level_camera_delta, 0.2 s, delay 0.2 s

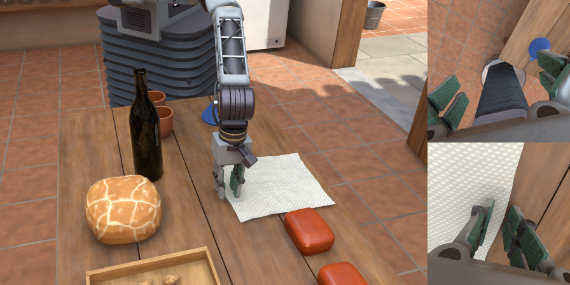R 42 682 810, -4 100 -2, -96 -5 -27, 26. L 196 324 1313, 0 100 0, -48 0 -88, 112. Camera 703, 1 56 83, 100 -1 0

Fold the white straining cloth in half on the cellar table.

R495505499500500500500 L500500500
